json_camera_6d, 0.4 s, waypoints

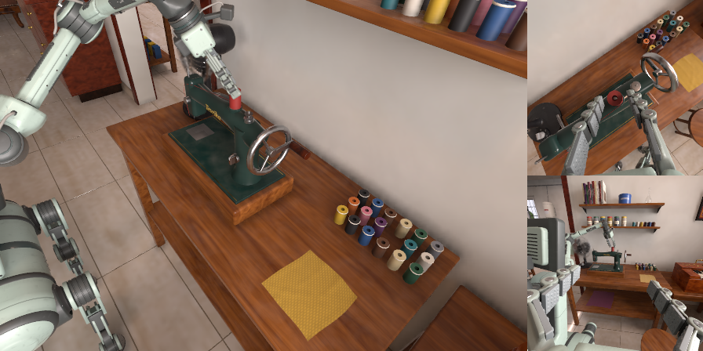R -602 119 203, 68 -43 59, 69 65 -32, 116. L -78 -217 722, 44 54 72, 27 68 -68, 46. Camera 682, 5 -71 -70
{"right": {"position": [-0.602, 0.119, 0.203], "rotation": [0.241, -0.628, -0.740, 0.692, 0.646, -0.322], "gripper": 0.116}, "left": {"position": [-0.078, -0.217, 0.722], "rotation": [0.856, -0.494, -0.152, 0.272, 0.680, -0.681], "gripper": 0.046}}

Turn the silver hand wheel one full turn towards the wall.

{"right": {"position": [-0.602, 0.119, 0.203], "rotation": [0.241, -0.627, -0.740, 0.692, 0.646, -0.322], "gripper": 0.116}, "left": {"position": [-0.061, -0.214, 0.664], "rotation": [0.887, -0.406, -0.219, 0.192, 0.757, -0.624], "gripper": 0.046}}
